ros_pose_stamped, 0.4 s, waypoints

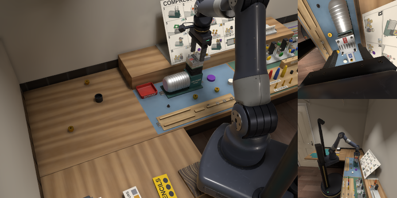R 370 -370 183, 1 0 -100, 77 -63 1, 67. Base. Camera 79 685 964, 32 -63 -71, -89 -46 1
pose: {position: {x: 0.3699, y: -0.3703, z: 0.1834}, orientation: {x: 0.903, y: 0.429, z: 0.002, w: 0.002}}
gripper: {position: 0.0668}
base: {forward: 0.0000, left: 0.0000, turn_left: 0.000}

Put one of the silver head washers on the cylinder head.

pose: {position: {x: 0.3250, y: -0.3452, z: 0.2137}, orientation: {x: 0.903, y: 0.429, z: 0.002, w: 0.002}}
gripper: {position: 0.0250}
base: {forward: -0.0001, left: -0.0001, turn_left: 0.000}
